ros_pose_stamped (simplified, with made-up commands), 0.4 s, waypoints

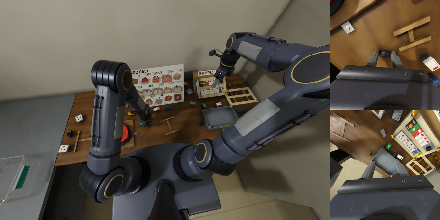R 442 -379 1115, 0 0 -100, 71 -71 0, 58. L 379 64 819, 0 0 -100, 87 -50 0, 38. Base. Camera 39 -12 1588, 49 -8 -87, -16 -99 0
right_pose: {position: {x: 0.4422, y: -0.3791, z: 1.1151}, orientation: {x: -0.924, y: -0.383, z: -0.002, w: 0.001}}
right_gripper: {position: 0.0584}
left_pose: {position: {x: 0.3787, y: 0.0638, z: 0.8194}, orientation: {x: 0.866, y: 0.500, z: -0.002, w: 0.001}}
left_gripper: {position: 0.0377}
base: {forward: 0.0000, left: 0.0000, turn_left: 0.000}

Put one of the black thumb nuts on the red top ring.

right_pose: {position: {x: 0.4423, y: -0.3790, z: 1.1150}, orientation: {x: -0.924, y: -0.383, z: -0.002, w: 0.001}}
left_pose: {position: {x: 0.3787, y: 0.0642, z: 0.8198}, orientation: {x: 0.866, y: 0.500, z: -0.002, w: 0.001}}
left_gripper: {position: 0.0116}
